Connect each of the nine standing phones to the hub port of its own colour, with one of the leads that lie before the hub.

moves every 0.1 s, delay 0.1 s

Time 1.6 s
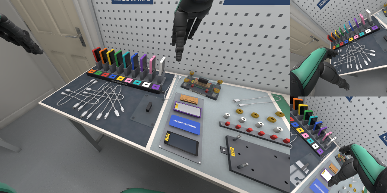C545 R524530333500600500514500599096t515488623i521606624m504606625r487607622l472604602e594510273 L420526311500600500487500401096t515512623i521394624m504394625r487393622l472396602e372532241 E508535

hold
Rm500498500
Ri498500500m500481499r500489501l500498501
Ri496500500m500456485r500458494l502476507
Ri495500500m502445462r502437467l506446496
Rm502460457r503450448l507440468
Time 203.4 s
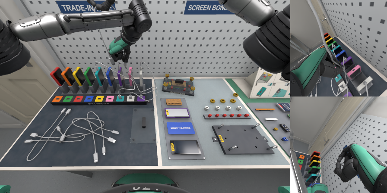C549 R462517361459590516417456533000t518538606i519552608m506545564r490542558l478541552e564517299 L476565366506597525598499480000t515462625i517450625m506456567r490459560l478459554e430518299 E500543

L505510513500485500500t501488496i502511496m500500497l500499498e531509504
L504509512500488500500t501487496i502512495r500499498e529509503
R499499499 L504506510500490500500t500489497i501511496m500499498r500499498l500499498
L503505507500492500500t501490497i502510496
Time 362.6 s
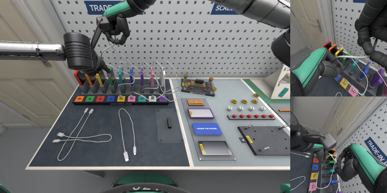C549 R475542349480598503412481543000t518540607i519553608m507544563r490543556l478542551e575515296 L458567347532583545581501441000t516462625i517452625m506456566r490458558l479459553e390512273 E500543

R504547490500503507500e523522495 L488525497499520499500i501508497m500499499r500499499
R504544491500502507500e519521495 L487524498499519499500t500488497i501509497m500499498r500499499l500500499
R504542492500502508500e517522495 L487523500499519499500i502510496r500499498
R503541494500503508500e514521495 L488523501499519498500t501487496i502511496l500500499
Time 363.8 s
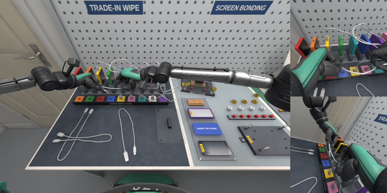C549 R474589343454589508426457552000t518540607i519553608m507544563r490543556l478542551e589541292 L445593348557582506517496402000t509458624i518453624m506456565r490457557l478459552e375529252 E500543

R510524505501502504500 L508518505500505500500
R511521504500501503500 L509515504m500500501
R509514503500501502500 L508510502
R506509502 L505507501
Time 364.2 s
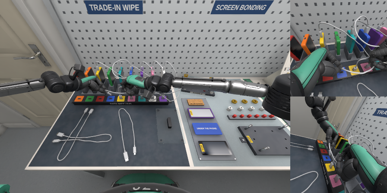C549 R477599345450586509429454553000t518540607i519553608m507544563r490543556l478542551e590547290 L448600349557582503511496401000t509458624i517452624m506455566r490458559l479460553e377530257 E500543

R503505501 L502504501
L501501501
hold
hold
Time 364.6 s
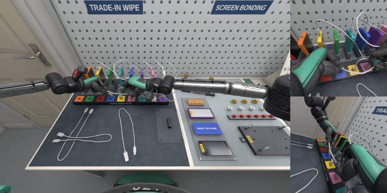C549 R479601345450586510429453553000t518540607i519553608m507544563r490543556l478542551e591547290 L449601350557582503511496401000t509458624i517452624m506455566r490458559l479460553e378530259 E500543

hold
hold
R500493498 L500494498t507495499r500500501
R500486496499501499500t501506496 L500488496i501505498m500501501l500500501
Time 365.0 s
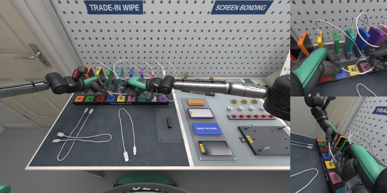C549 R479601345450586509429453553000t518540607i519553608m507544563r490543556l478542551e591547290 L449601350557582503511496401000t509458624i517452624m506455566r490458559l479460553e378530259 E500543

R500477496498503499500t501506497i501495497 L501482495500499500500
R500471496497504498500 L502479495500498500500
R501466500497505497500t501505497 L503477498500496500500
R501464503496506496500e500484503 L503477501500495500500
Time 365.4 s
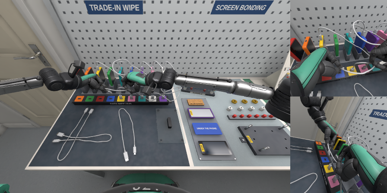C549 R479591344452587509431456557000t518540607i519553608m507544563r490543556l478542551e593548289 L450594348557582504513496401000t509459624i518453624m506456567r490458560l478460554e376530256 E500543

R499462505495507496500e498480505 L504477502500494500500m500500501
R496459505495508496500e493478508 L504477502500494500500
R494458506494509495500 L504477502500494500500
R492457506494509494500m500500501l500500501 L504477502500493500500e501493503
